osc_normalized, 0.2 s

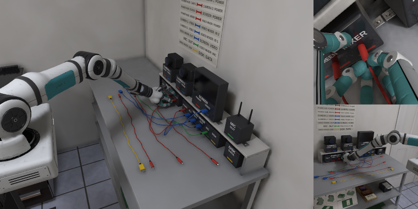R 792 427 40, 86 -5 -51, -51 -1 -86, 32, tips 0 -44 147, 11 2 146, 7 13 149, -7 12 149, -7 1 145. Base. Camera 247 -626 755, 34 78 -53, 92 -40 0

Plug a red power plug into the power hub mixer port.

[-0.008, 0.000, 0.000, 0.000, 0.000, 0.000, 0.78, 0.000, 0.000, 0.000, 0.000, 0.000, 0.000, 0.000, 0.000, 0.000, 0.000, 0.000, 0.000, 0.000, 0.000, 0.000, 0.000, 0.000, 0.000]
